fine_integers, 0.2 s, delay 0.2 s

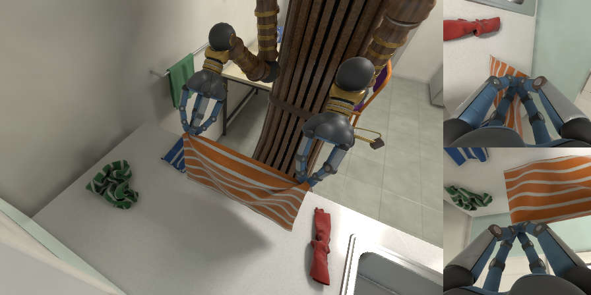R 582 -138 1213, 66 10 -74, 50 68 54, 2, tips 0 -8 178, 14 -1 180, 0 14 180, -14 -2 181. L 530 230 1201, 66 9 -74, 42 77 47, 1, tips 0 10 179, 10 1 178, 0 -11 179, -13 -4 178. Camera 936 250 1701, -53 -40 -75, -61 79 0
58152,-13768,121291,9423,22792,4837,179,0,-750,17818,1439,-118,18029,-17,1389,18000,-1410,-152,18118,52963,22950,120144,7815,23264,4173,115,0,1024,17926,1046,97,17849,-38,-1051,17855,-1305,-399,17846

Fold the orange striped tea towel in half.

56891,-14200,117939,9431,22778,4826,0,0,-427,17634,465,-16,17521,-6,476,17506,-305,47,17526,51823,22807,117130,7807,23259,4175,0,0,-608,16949,-1144,-17,16440,-2,1180,16431,832,23,16531
